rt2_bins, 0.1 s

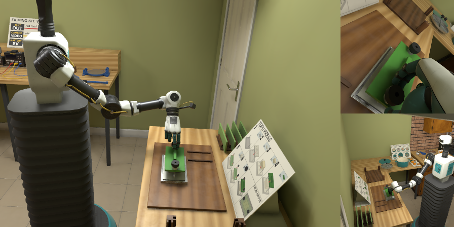R 550 -268 108, 0 0 -100, -19 -98 0, 43, tips 15 18 124, 24 76 125, 7 76 126, -10 40 65, -22 39 59. Base. Camera 174 -1401 816, 26 87 -42, 96 -26 6

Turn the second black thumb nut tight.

0 128 128 131 128 128 129 140 128 128 128 128 128 128 128 128 128 128 128 128 128 128 128 128 128 128
